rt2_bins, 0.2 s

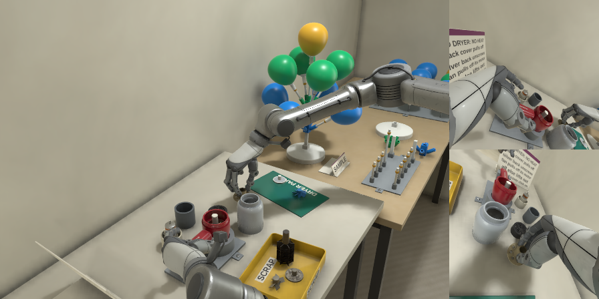R 738 -135 65, 0 0 -100, 50 86 0, 16, tips 16 36 134, 26 67 136, 7 68 135, -11 44 65. L 646 186 151, 32 -88 -34, -94 -34 0, 55, tips 11 -2 134, 16 -100 135, 6 -47 80, -11 -44 71. Base. Camera 157 702 735, 54 -70 -46, -80 -59 -4

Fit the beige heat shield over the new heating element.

0 126 135 162 128 128 128 253 128 128 128 128 128 128 128 128 128 128 129 127 128 128 128 128 128 128 119 128 128 128 128 128 128 128 128 128 128 128 128 128 128 128
